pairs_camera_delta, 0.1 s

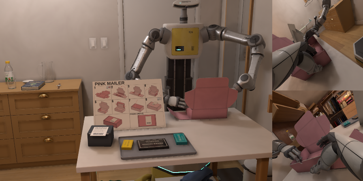R 367 86 1902, 97 22 -2, -4 4 -100, 84, tips 10 1 134, 25 101 135, 6 101 136, -11 101 131. L 575 111 1891, -15 96 24, 99 15 1, 19, tips 16 -37 134, 25 -73 135, 7 -70 135, -11 -43 68. Base. Camera 633, -2 -97 -25

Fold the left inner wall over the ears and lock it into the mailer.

R: position x=+0 y=+0 z=+0 grip=-1 thumb thumb_x=+1 thumb_y=+1 thumb_z=+0 index index_x=+0 index_y=-1 index_z=+0 middle middle_x=+0 middle_y=+0 middle_z=+0 ring ring_x=-1 ring_y=+0 ring_z=+0 | L: position x=+0 y=+2 z=+3 rotation rx=+1.0 ry=+1.9 rz=-4.5 grip=-4 thumb thumb_x=+1 thumb_y=-4 thumb_z=+0 index index_x=+0 index_y=-1 index_z=+0 middle middle_x=+0 middle_y=+1 middle_z=-1 ring ring_x=+0 ring_y=-1 ring_z=+4 | base forward=+0 left=+0 turn_left=+0.0
